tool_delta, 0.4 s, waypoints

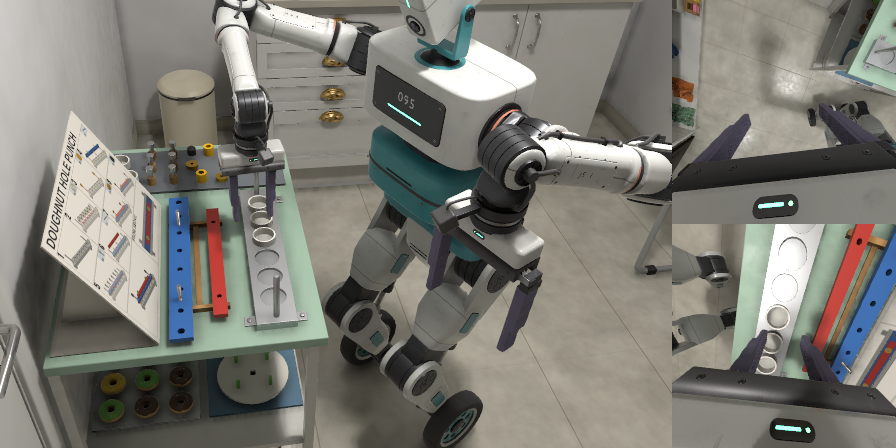R -128 896 1112, 0 100 0, -96 0 -29, 62. L 228 672 637, 0 100 0, -61 0 79, 128. Base. Camera 972, 4 64 77, 100 -6 0

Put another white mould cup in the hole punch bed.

R374581488500500464500 L500500500500500500500 B500500500
